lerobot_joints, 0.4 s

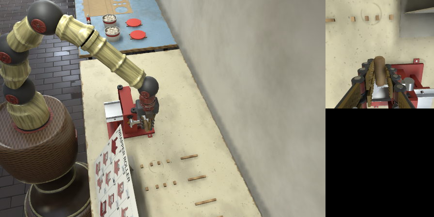R joints 24 13 25 93 9 51 62, 550 -193 192, 0 13 -99, -100 1 0, 21. Torso joints 217. Base. Camera 383 -959 1176, 20 64 -74, 97 -26 4
{"j1.pos": 23.7, "j2.pos": 13.5, "j3.pos": 25.5, "j4.pos": 92.7, "j5.pos": 8.5, "j6.pos": 51.2, "j7.pos": 61.6, "grip.pos": 16, "t1.pos": 216.8, "forward.pos": 0.0, "left.pos": 0.0, "turn_left.pos": 0.0}

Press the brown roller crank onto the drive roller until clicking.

{"j1.pos": 22.6, "j2.pos": 18.0, "j3.pos": 29.5, "j4.pos": 92.7, "j5.pos": 9.5, "j6.pos": 42.7, "j7.pos": 60.8, "grip.pos": 9, "t1.pos": 216.9, "forward.pos": 0.1, "left.pos": 0.0, "turn_left.pos": 0.0}
